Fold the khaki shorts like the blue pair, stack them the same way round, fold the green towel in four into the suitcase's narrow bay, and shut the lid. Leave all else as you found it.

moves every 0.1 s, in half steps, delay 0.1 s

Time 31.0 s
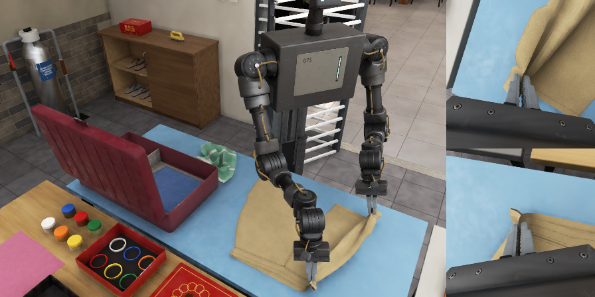C535 R563759428506594467402512516004e539713520 L636756498510589456412529538006e673720585

R466464523493498493500 L445458540480502499500
R464468525495500495500 L445464542486502500500
R464472523495500495500 L443468544490502500500
R464476523495500495500 L440470545492502501500
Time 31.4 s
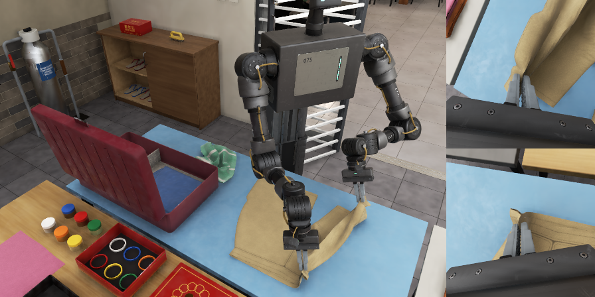C535 R556752433510592463403517515004e535717527 L625748506510583446413534535006e690707567

R464478525497500495500 L438472545493502503500
R463480527498500498500 L436476547497504504500
R461484528498500498500 L436480547499504506500
R461486528498498498500 L434484548502504510500
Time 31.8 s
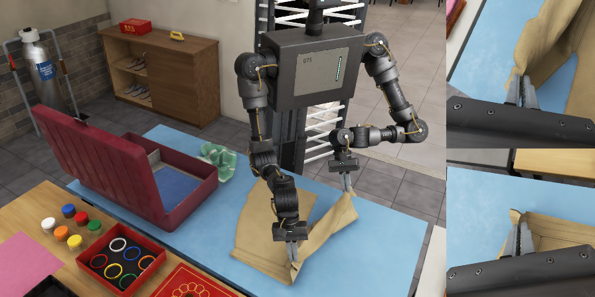C535 R549748438513591461403520515004e534720533 L612743515507582443413533536006e685704556

R459488528 L434486546504504513500
R459492528500500500500 L434490548508506515500
R459496530 L432494548509508518500e461522514
R459500530 L432498550511508518500
